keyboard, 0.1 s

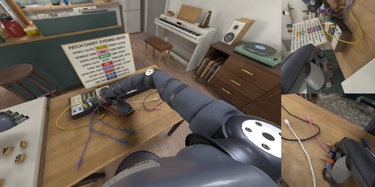R -68 608 347, 29 91 29, 72 -1 -69, 0, tips 18 36 105, 19 56 107, 7 43 72, -10 40 64, -21 39 58. L -580 429 179, -38 70 60, -84 0 -54, 10, tips 17 -29 107, 17 -65 107, 6 -43 74, -10 -40 66, -21 -40 59. Base. Camera 604, 0 78 63, 100 0 0

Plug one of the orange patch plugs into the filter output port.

R> r9 w1 thumb 0 1 0 middle 0 0 -1 ring 0 0 -1 little 0 1 -1
